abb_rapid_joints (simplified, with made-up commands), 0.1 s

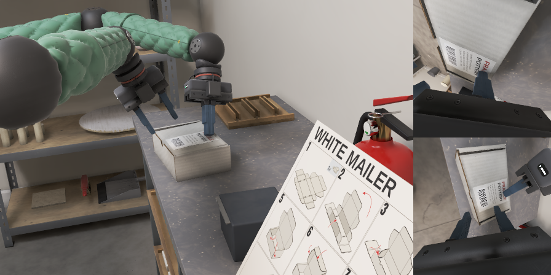R joints 109 43 -103 124 78 -74 -15, 701 -88 930, 41 9 -91, 90 14 42, 52. L joints 96 28 -96 90 -62 65 -23, 816 -61 881, -14 -50 -85, 96 14 -24, 0. Torso joints 498. Base. Camera 603 -1272 1331, 16 92 -36, 98 -19 -7
T_ROB_R: MoveAbsJ [109.3,43.0,-102.7,123.8,77.7,-73.8,-15.4], v10, fine, tool0;
T_ROB_R: g_MoveTo 52.2;
T_ROB_L: MoveAbsJ [95.6,27.9,-95.9,89.7,-61.9,64.9,-22.7], v10, fine, tool0;
T_ROB_L: g_MoveTo 0.0;
Set_torso [497.7];
Set_base [0.0,0.0,0.0];

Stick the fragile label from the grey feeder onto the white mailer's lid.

T_ROB_R: MoveAbsJ [111.3,47.9,-102.9,124.3,79.9,-73.6,-20.1], v300, fine, tool0;
T_ROB_R: g_MoveTo 79.9;
T_ROB_L: MoveAbsJ [96.4,28.0,-95.8,90.5,-61.9,65.2,-21.8], v40, fine, tool0;
Set_torso [496.2];
Set_base [0.1,0.1,0.1];
